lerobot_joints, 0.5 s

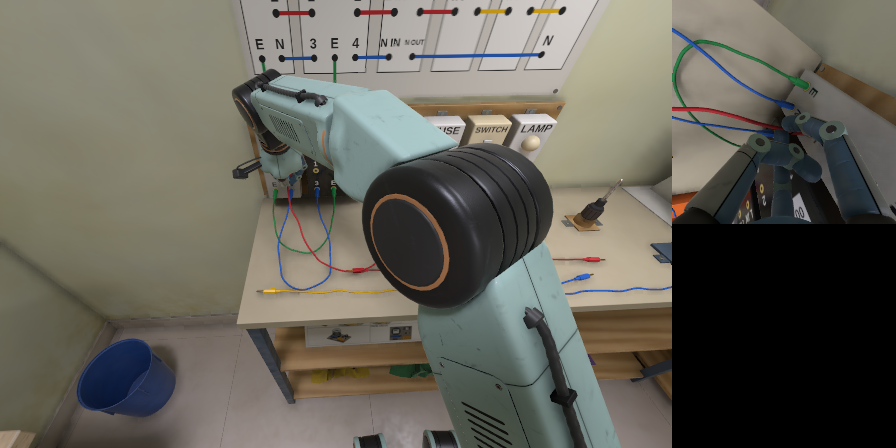R joints -31 29 60 -21 60 37, 614 292 138, 41 0 -91, 91 0 41, 14, tips 0 28 100, 9 1 143, -8 1 142. Torso joints 106. Base. Camera 76 206 535, 70 -4 -72, -6 -100 0
{"j1.pos": -31.4, "j2.pos": 29.2, "j3.pos": 60.5, "j4.pos": -21.1, "j5.pos": 59.7, "j6.pos": 37.2, "grip.pos": 10, "thumb_x.pos": 0.0, "thumb_y.pos": 28.3, "thumb_z.pos": 100.4, "index_x.pos": 8.7, "index_y.pos": 1.3, "index_z.pos": 142.8, "middle_x.pos": -7.8, "middle_y.pos": 1.1, "middle_z.pos": 141.8, "t1.pos": 105.7, "forward.pos": 0.0, "left.pos": 0.0, "turn_left.pos": 0.0}

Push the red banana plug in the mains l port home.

{"j1.pos": -30.3, "j2.pos": 34.2, "j3.pos": 51.6, "j4.pos": -19.7, "j5.pos": 63.0, "j6.pos": 34.5, "grip.pos": 9, "thumb_x.pos": 0.0, "thumb_y.pos": 28.2, "thumb_z.pos": 100.4, "index_x.pos": -7.6, "index_y.pos": -2.1, "index_z.pos": 133.3, "middle_x.pos": 7.4, "middle_y.pos": -2.0, "middle_z.pos": 131.9, "t1.pos": 105.6, "forward.pos": 0.0, "left.pos": 0.0, "turn_left.pos": 0.0}
